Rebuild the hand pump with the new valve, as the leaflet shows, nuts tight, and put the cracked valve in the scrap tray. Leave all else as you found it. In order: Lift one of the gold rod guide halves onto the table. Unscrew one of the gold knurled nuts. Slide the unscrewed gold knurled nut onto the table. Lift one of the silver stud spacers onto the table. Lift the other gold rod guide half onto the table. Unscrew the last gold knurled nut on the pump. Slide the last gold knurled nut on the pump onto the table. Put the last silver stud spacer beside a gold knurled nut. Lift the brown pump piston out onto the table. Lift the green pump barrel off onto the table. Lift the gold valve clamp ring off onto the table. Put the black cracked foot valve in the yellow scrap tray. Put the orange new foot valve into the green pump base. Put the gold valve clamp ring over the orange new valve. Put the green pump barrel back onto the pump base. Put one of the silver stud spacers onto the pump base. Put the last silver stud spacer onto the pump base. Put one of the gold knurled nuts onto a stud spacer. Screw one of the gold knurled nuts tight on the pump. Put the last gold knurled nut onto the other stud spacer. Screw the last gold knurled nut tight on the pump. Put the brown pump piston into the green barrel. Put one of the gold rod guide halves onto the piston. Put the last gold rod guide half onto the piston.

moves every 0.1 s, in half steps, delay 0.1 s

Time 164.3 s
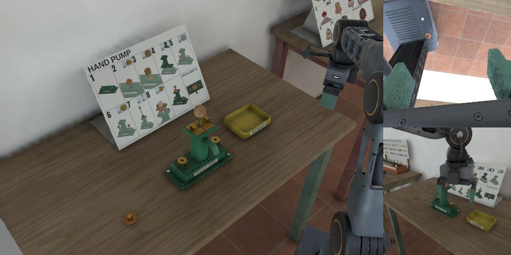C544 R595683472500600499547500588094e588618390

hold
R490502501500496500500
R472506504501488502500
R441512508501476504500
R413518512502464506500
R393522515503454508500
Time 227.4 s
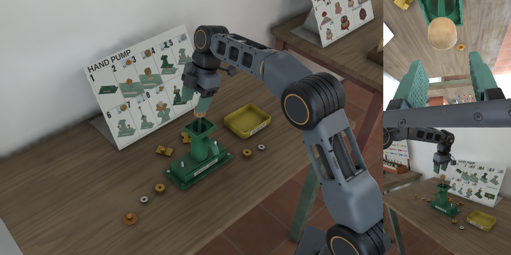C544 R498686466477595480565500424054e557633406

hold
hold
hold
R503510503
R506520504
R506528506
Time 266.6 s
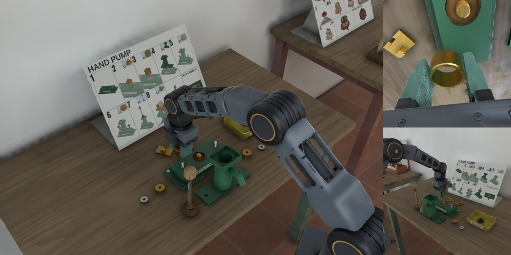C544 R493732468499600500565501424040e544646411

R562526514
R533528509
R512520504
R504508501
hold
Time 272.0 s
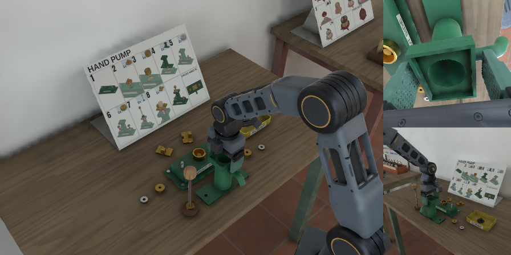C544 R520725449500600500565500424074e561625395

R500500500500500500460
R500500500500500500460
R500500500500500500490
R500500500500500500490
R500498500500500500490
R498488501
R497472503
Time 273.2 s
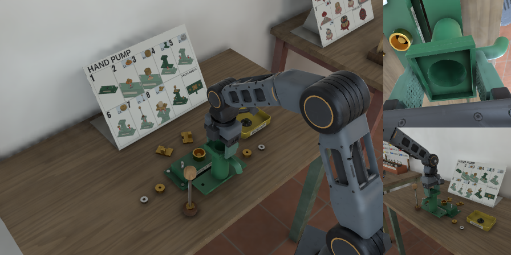C544 R516710454501600499565499424062e562624394

R452464555
R447480561
R450490556
R465500540
R480508522501502502500
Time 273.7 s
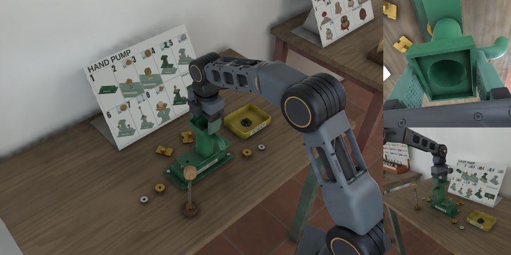C544 R504705468501600499566499424062e554634405

R494502508
R499492503
hold
hold
hold
hold
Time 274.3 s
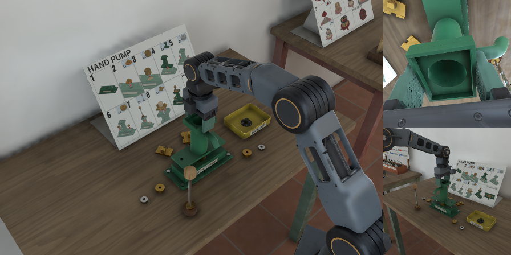C544 R502707470500600500565500424062e553635406

hold
R503488497
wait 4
R500494500
R500500500501500497500
R502502499
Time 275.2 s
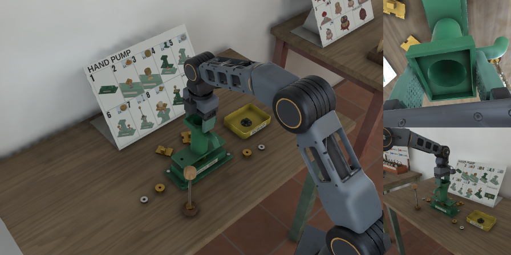C544 R502707470500600500565500424062e552635406

R501502497
R501500497
R502502499
R502502499
R502502499
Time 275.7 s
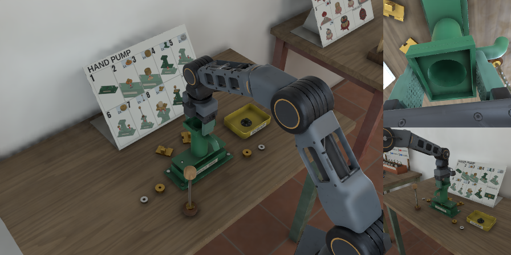C544 R502710470501600500565500424062e552636406

R501502497
R501502497
R501502497
R502500499
R502500499
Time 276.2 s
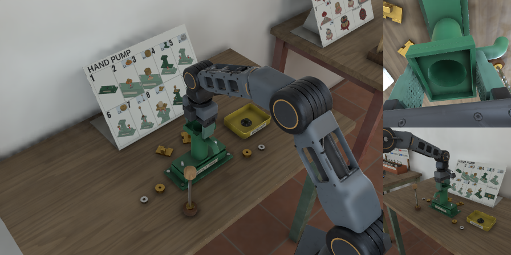C544 R502714470501600500565500424062e551637407

R501498497
R501496497500500500500
hold
hold
R500504500500500500514
R500502500
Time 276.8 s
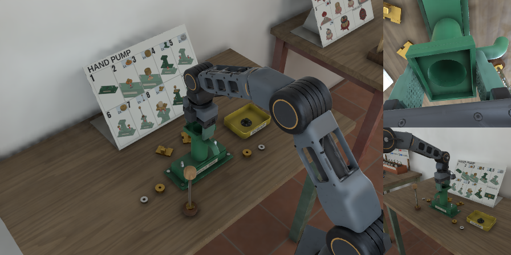C544 R502714470500600500565500424062e551637407

hold
R500500500
hold
R499496498
R497482497
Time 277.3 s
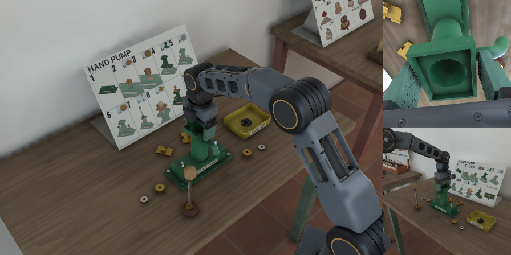C544 R502714470500600500565500424076e551637407

R490466491502500499500
R477458478503500497500
R460460465506500492500
R439484447512500485500
R421512433517498481500
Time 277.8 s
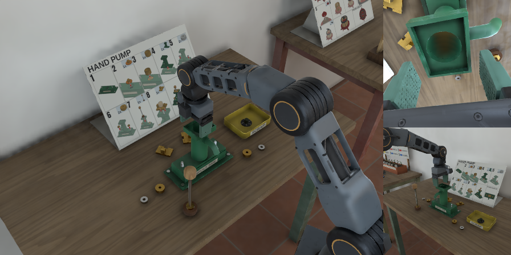C544 R496706465504600503565500424076e548635402

R417542428520498478500
R423560434520500478500
R432578441518500479500
R438586444516500479500
R440590445516500479500
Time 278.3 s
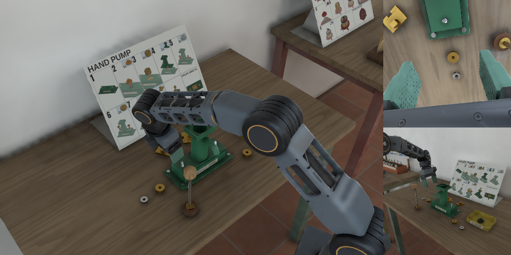C544 R476720448524595520565500424076e531646396

R441590447517500481500
R441588449517498481500
R447580453516498484500
R459562463512500487500
R473542478509500490500
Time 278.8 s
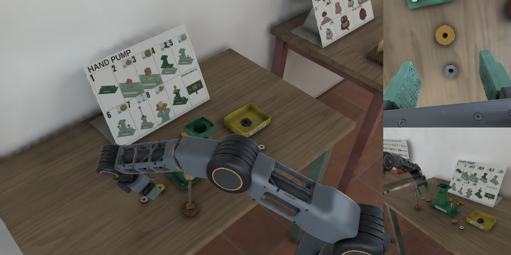C544 R461742434539586533565500424076e515671389

R488520489
R497506497
hold
R500500500
hold
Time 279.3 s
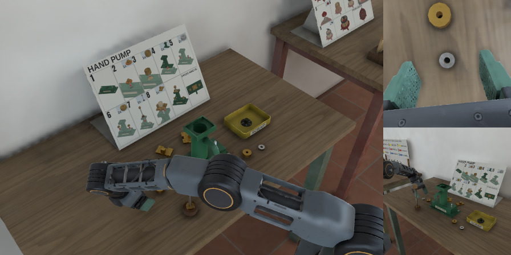C544 R459746432542584536565500424076e514676388

hold
R498500501
hold
R499502503
hold
hold
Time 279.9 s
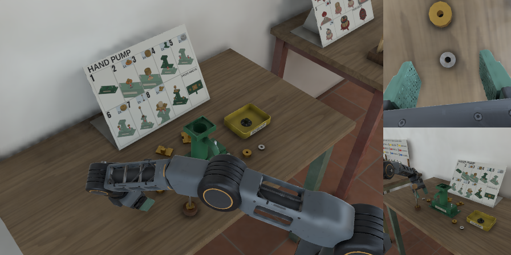C544 R459746433542584536565500424076e513677389

hold
R508506506500500500466
R515516512
R521520516
R518520515
R512512511
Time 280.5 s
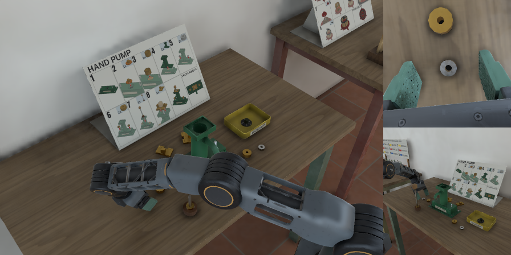C544 R462749435542584536565500424065e514675390

hold
hold
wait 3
R500500500500500500460
R500500500500500500460
R500500500500500500460
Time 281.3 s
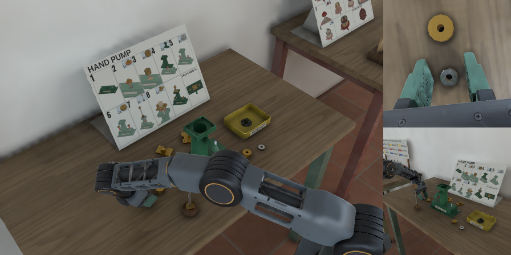C544 R463750436542584536565500424042e514675391

hold
R500500500500500500463
hold
hold
hold
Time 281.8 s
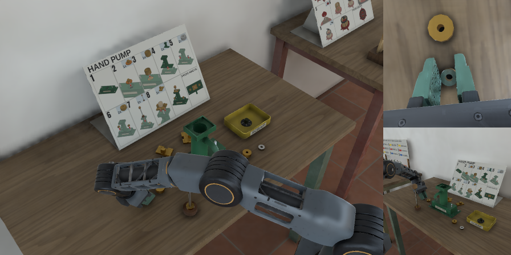C544 R463750436542584536565500424021e514675391

R503490501
R508474506
R522456520
R546446541
R566446559
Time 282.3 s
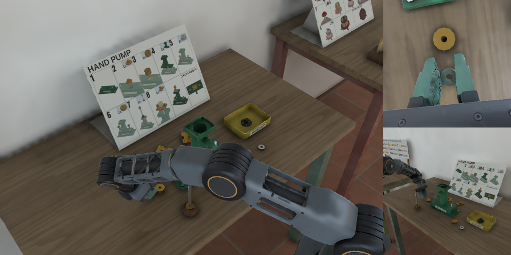C544 R467743440541584536565500424021e518666392

R578448570
R580454571
R580460569
R568474559
R549494542
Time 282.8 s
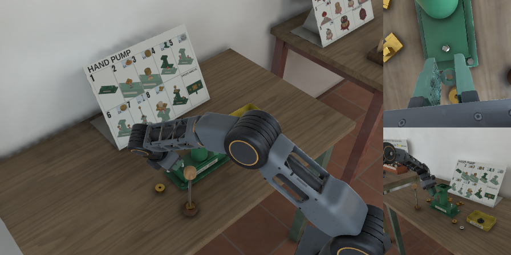C544 R488732458541584535565500424021e530651399

R528504524
R512504511
hold
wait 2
R500502500
R500508500
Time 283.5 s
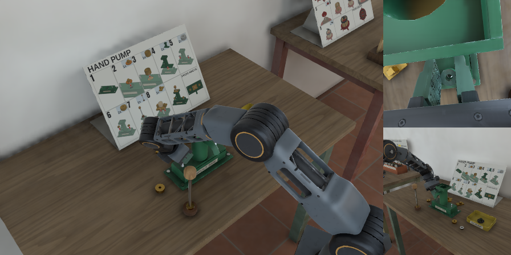C544 R491732461542584536565500424021e531650401

R500510500
R500512500
R500512500
R500512500
R500510500
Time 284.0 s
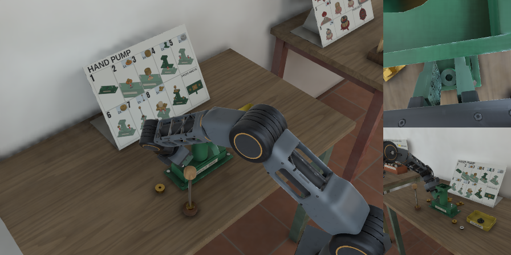C544 R491735461542584536565500424021e531652402

R500510500
R500512500
R500512500
R500510500
hold
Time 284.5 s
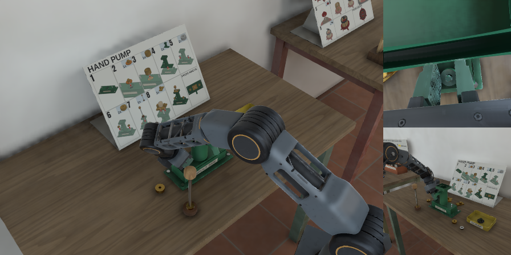C544 R491738461542584536565500424021e530653402

hold
R500502500500500500521
hold
R500500500
R500498500
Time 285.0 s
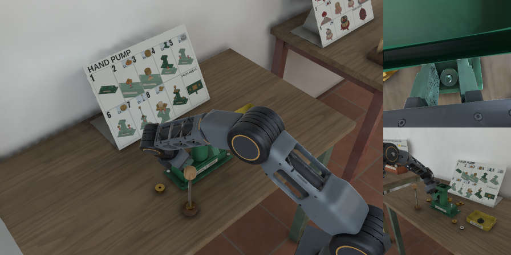C544 R491738461542584536565500424035e530653402

R500496500
R497494499
R491482493
R488464485
R493432475
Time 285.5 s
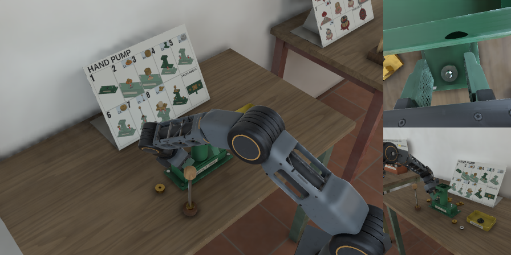C544 R490734460542584536565500424042e530651401

R506404468
R521386469500494500500
R536386477500482500500
R557396494500456500500
R579416514500432500500
